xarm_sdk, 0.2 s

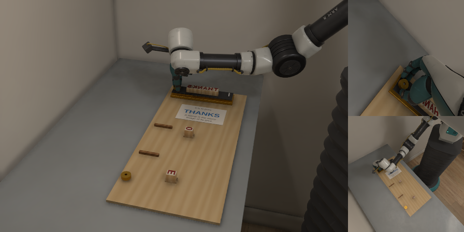R 448 -534 44, 0 0 -100, -32 -95 0, 25, tips 10 27 124, 24 66 125, 6 67 124, -10 43 56, -22 42 51. Base. Camera 774 592 654, -23 -82 -53, -96 26 1
arm.set_servo_cartesian([447.8, -534.3, 44.1, -180.0, 0.2, -18.8])
arm.set_gripper_position(217)
arm.move_thumb(10.2, 27.2, 123.7)
arm.move_index(23.6, 66.3, 124.7)
arm.move_middle(6.0, 67.1, 124.3)
arm.move_ring(-10.1, 43.2, 55.8)
arm.move_little(-22.0, 41.8, 51.0)
base.move(0.0, 0.0, 0.0)

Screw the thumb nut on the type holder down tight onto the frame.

arm.set_servo_cartesian([446.9, -534.4, 44.0, -179.8, 0.2, 10.4])
arm.set_gripper_position(237)
arm.move_thumb(12.4, 25.6, 123.7)
arm.move_index(23.6, 67.4, 124.8)
arm.move_middle(5.9, 67.0, 124.3)
arm.move_ring(-10.1, 42.3, 59.8)
arm.move_little(-21.5, 40.4, 53.4)
